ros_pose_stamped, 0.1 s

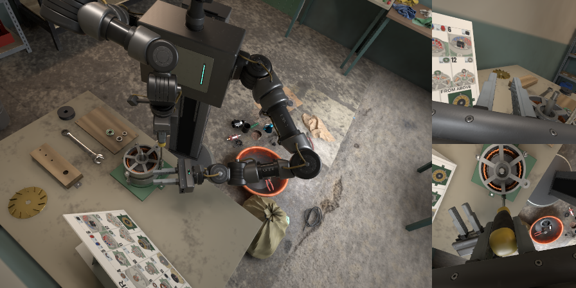R 407 33 296, 0 1 -100, -94 -35 0, 29. L 510 57 196, 43 -90 1, -90 -43 0, 24. Base. Camera 858 215 973, -58 -1 -81, -27 95 18
right_pose: {position: {x: 0.4065, y: 0.0327, z: 0.2960}, orientation: {x: -0.822, y: 0.570, z: 0.003, w: 0.003}}
right_gripper: {position: 0.0290}
left_pose: {position: {x: 0.5105, y: 0.0568, z: 0.1962}, orientation: {x: 0.595, y: -0.378, z: 0.599, w: 0.379}}
left_gripper: {position: 0.0241}
base: {forward: 0.0000, left: 0.0000, turn_left: 0.000}

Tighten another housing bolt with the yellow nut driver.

right_pose: {position: {x: 0.4059, y: 0.0332, z: 0.2958}, orientation: {x: -0.639, y: 0.769, z: 0.002, w: 0.004}}
right_gripper: {position: 0.0002}
left_pose: {position: {x: 0.5103, y: 0.0571, z: 0.1963}, orientation: {x: 0.595, y: -0.378, z: 0.599, w: 0.379}}
